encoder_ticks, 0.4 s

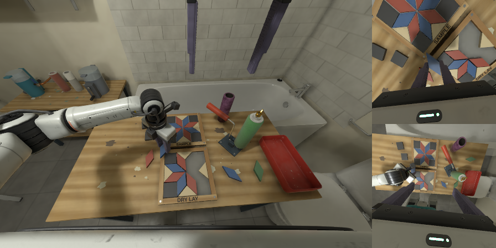R joints 136 19 -107 81 -48 98 -123, 432 -84 430, 0 0 -100, 0 -100 0, 128. L joints 70 29 -82 102 -108 91 34, 427 98 70, 0 0 -100, -61 -79 0, 36. Torso joints 379. Base. Head 0 50. Camera 147 0 563, 64 0 -77, 0 -100 0
3598,2266,827,2965,1507,3159,654,128,2840,2382,1112,3210,820,3087,2429,36,379,0,0,2048,2047,2617

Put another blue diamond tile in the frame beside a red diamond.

3598,2267,827,2965,1507,3159,654,128,2824,2226,1082,3171,786,3095,2519,32,379,0,0,2048,2048,2615
